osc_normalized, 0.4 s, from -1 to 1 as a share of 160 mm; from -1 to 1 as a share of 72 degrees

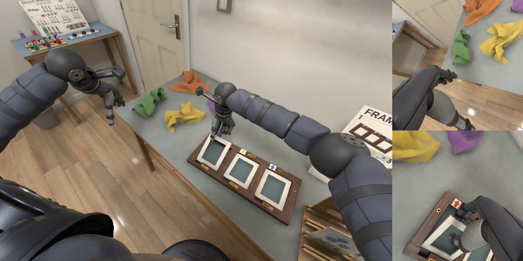R 543 102 87, -49 13 -86, 83 -23 -50, 20, tips 15 29 124, 24 64 125, 6 65 125, -10 41 61, -22 40 55. L 423 436 227, -14 -6 -99, -90 -40 15, 96, tips 15 12 123, 21 -106 124, 4 -106 125, -13 -107 122, -28 -104 102. Base. Camera 124 27 612, 62 23 -75, 35 -94 0

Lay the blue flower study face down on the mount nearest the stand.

[0.112, -0.027, -0.224, -0.013, -0.049, 0.002, 0.39, 0.000, 0.000, 0.000, 0.000, 0.000, 0.000, 0.000, 0.000, 0.000, 0.001, -0.009, 0.025, -0.002, 0.000, 0.006, 0.000, 0.000, 0.000, 0.000, 0.000, 0.000, -1.00, 0.000, 0.000, 0.000, 0.000, 0.000, 0.000, 0.000, 0.000, 0.000, 0.000, 0.000, 0.000, 0.000, 0.000, 0.000, 0.000, 0.000, 0.000]
